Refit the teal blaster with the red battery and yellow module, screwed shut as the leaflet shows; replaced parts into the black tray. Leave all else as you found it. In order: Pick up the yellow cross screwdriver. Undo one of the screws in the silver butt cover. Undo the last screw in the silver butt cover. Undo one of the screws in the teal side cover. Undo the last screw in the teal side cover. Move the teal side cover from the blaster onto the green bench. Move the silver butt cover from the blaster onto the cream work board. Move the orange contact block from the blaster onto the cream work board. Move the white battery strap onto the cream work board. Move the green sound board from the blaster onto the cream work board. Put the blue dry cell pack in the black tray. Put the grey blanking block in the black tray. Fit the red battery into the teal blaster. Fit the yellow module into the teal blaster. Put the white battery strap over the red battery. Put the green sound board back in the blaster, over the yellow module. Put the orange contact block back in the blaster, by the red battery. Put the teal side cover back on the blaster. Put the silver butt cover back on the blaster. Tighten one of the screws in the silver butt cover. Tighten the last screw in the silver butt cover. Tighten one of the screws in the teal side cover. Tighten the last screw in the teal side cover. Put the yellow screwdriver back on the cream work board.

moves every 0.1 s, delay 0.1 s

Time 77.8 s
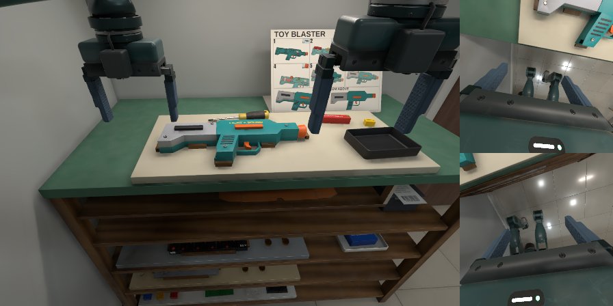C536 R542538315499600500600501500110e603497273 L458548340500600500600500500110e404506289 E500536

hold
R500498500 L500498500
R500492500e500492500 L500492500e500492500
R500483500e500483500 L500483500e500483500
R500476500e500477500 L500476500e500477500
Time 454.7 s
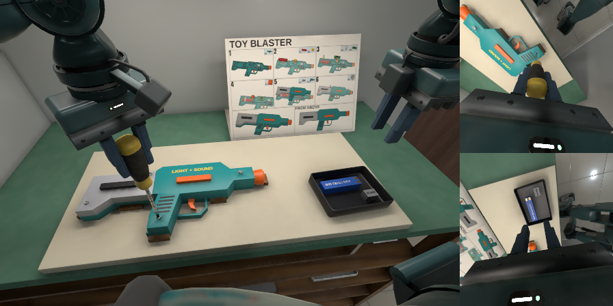C543 R568563328499600500512500401030e621538284 L463563307500600500422500438029e396515272 E481543

L501503501500561500500
L501503500501561500500
L501503500501557500500
L501503500500537500500
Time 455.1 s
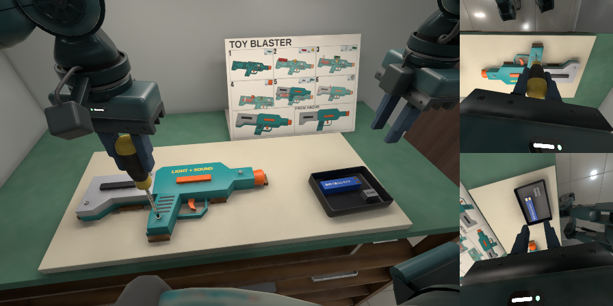C543 R568563328499600500512500401030e621538284 L463563307500600501405500530029e396521274 E481543

Le500500500
L500503500500503500500
hold
hold
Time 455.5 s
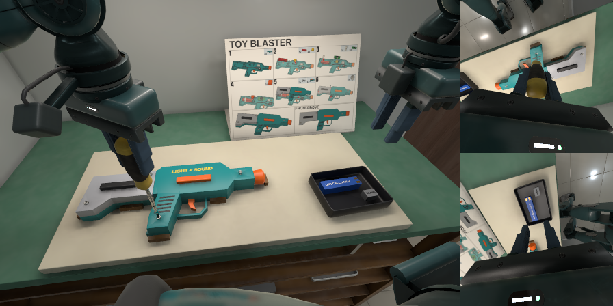C543 R568563328499600500512500401030e621538284 L463563307500600501410500543029e396521274 E481543

L500499500
L500497500500495500500
L500496500500475500500
L500497500500453500500
L499499500500442499500e500487495
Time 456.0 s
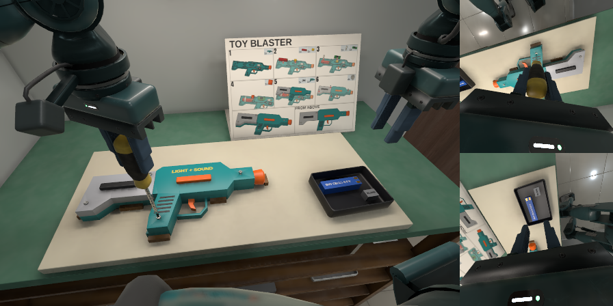C543 R568563328499600500512500401030e621538284 L463562307500600501402500520029e396520274 E481543

L499500500500441499500
L499499500500440500500
L500499500500440500500e502488496
L500500500500440500500
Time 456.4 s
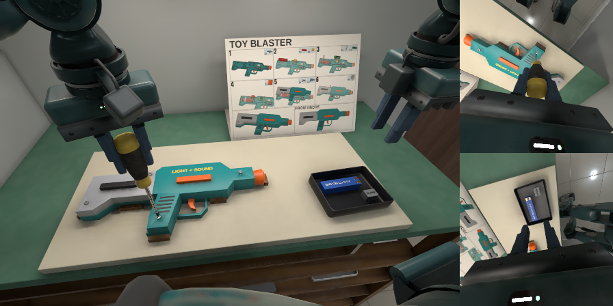C543 R568563328499600500512500401030e621538284 L463562307500600501415501447029e396516272 E481543

L500500499500440499500e501486494
L500500499500439499500
L500499499499440499500e503485494
L500500500499440500500
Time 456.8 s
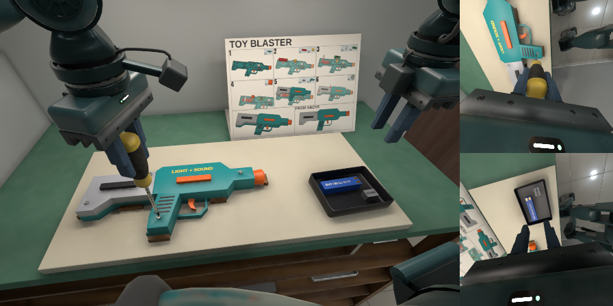C543 R568563328499600500512500401030e621538284 L463562307500600501497501400029e397509269 E481543

L500499500500440500500
L500499499500439500500e504484493
L500499499500439499500
L501500500500440499500e506483493
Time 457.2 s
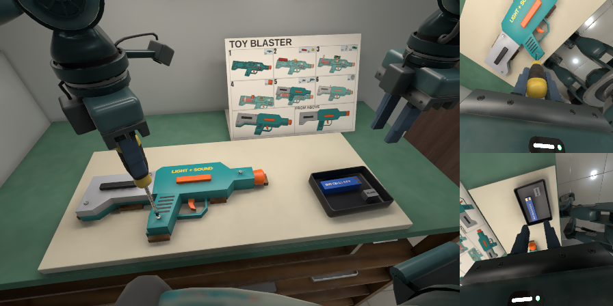C543 R568563328499600500512500401030e621538284 L463562307499600500567501426029e398504267 E481543

L501500500500441499500
L501499500500441500500e508483492
L501499500499440499500
L501499500500440499500e510482491
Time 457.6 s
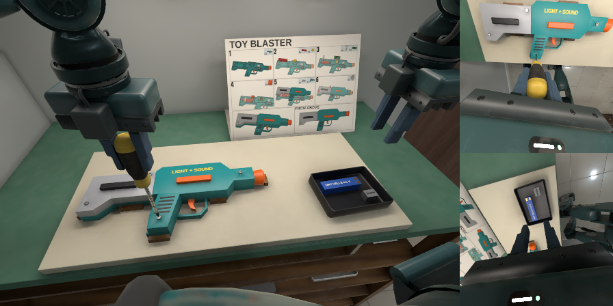C543 R568563328499600500512500401030e621538284 L463562306500600500599500515029e402496264 E481543

L501500500500439499500
L500500500500440500500e513481491
L500500501500444499500
L500502501500464500500
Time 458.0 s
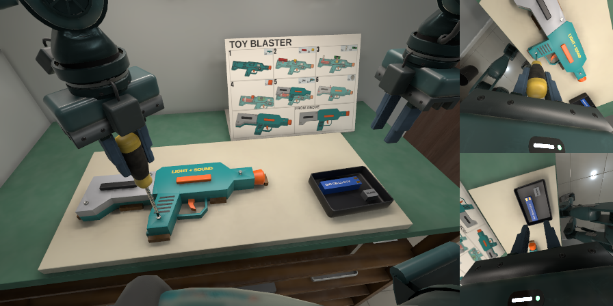C543 R568563328499600500512500401030e621538284 L463563307500600500552500585029e407488260 E481543

L500505500500490500500
L500504500500518500500
L500502500500538500500e492511506
L499502500500552500500
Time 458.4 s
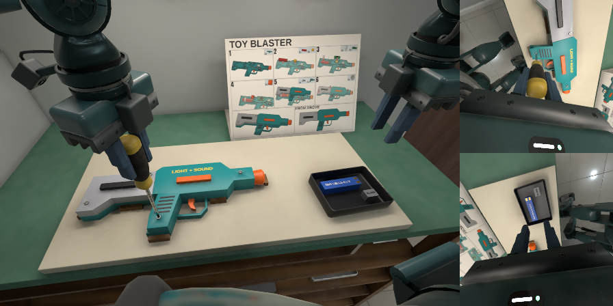C543 R568563328499600500512500401030e621538284 L463564307500600500550500587029e406490261 E481543

L499502500500558500500e488517508
L499502500500561500500
L499502500501561500500e490518508
L499502500501562500500
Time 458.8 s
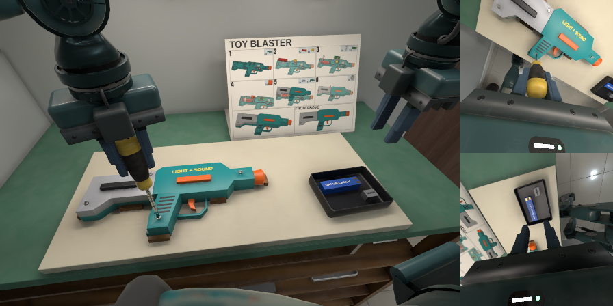C543 R568563328499600500512500401030e621538284 L463564307500600500598500522029e401497265 E481543

L499502500501562501500e492517507
L499502501500562501500
L499502501500562501500e494516507
L499502501500561500500
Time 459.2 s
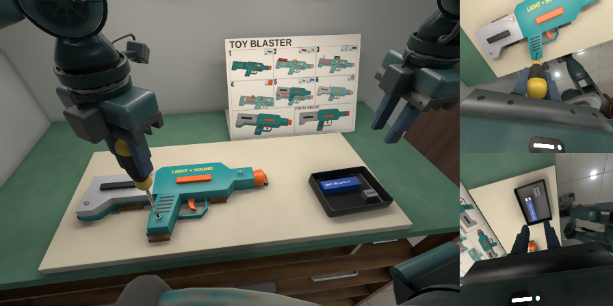C543 R568563328499600500512500401030e621538284 L463564306500600500584500446029e399503267 E481543

L499503501501562500500e495515505
L499503501501562500500
L500503501501562501500
L500503501501562501500e498514506
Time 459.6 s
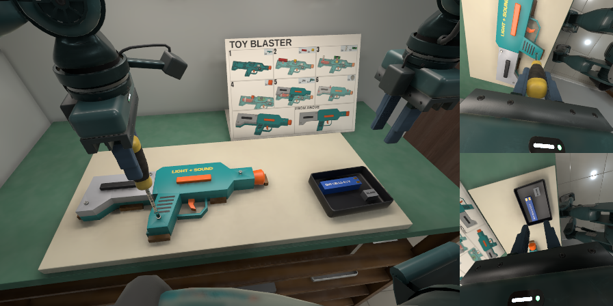C543 R568563328499600500512500401030e621538284 L463563307500600500500500400029e396511270 E481543

L500503501500562500500
L500503501500561500500e498514505
L500503501500562500500
L500503501500562500500e498513504
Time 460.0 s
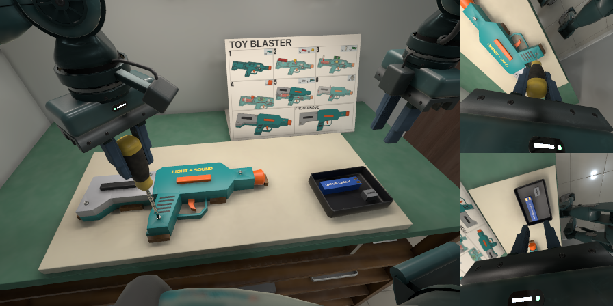C543 R568563328499600500512500401030e621538284 L463564307500600501422500437029e396516272 E481543

L500503501500562500500
L500503500500562500500
L501503500500557500500e499511503
L500503500500537500500
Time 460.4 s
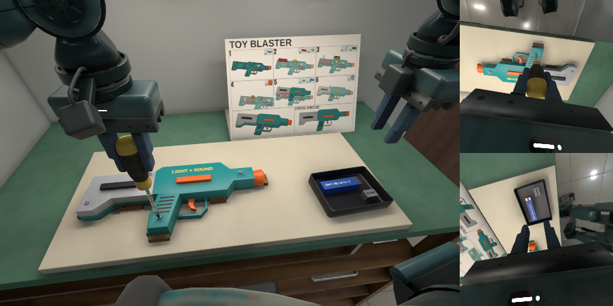C543 R568563328499600500512500401030e621538284 L463564307500600501402500521029e396521274 E481543

L500503500500514500500
hold
hold
L500500500
L500497500500496500500
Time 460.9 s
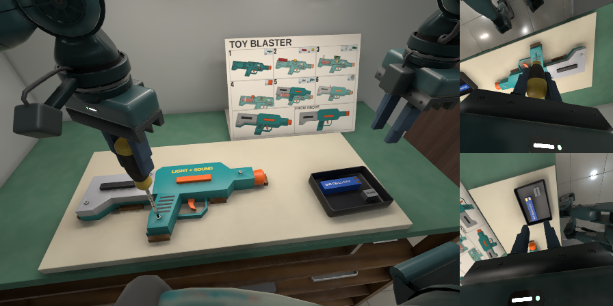C543 R568563328499600500512500401030e621538284 L463563307500600501409500542029e396521274 E481543

L500496500500476500500
L500497500500454500500e500490497
L499499500500443500500
L499500500500440499500e500488495
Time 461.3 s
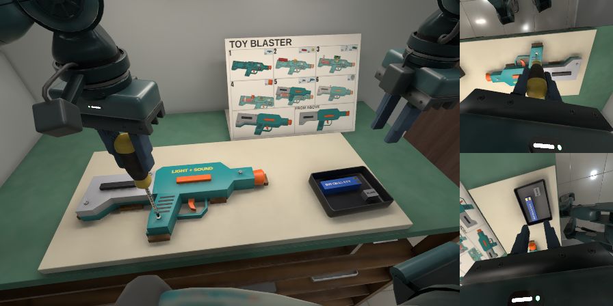C543 R568563328499600500512500401030e621538284 L463563307500600501400500499029e396518273 E481543

L499500500500440499500
L500499500500440500500e501487495
L500499500500440500500
L500500500500440500500e502485494
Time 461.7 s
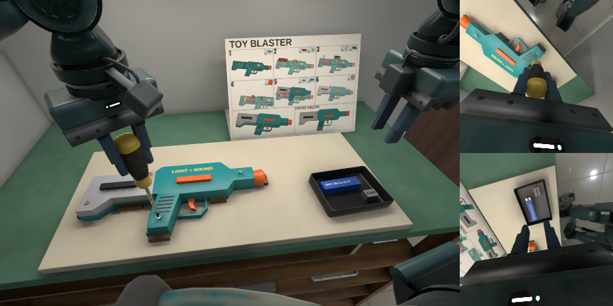C543 R568563328499600500512500401030e621538284 L463563307500600501437500423029e396513271 E481543

L499500499500440499500
L500499499500440499500e503485494
L500499499499440499500
L500499500499440500500e504485494
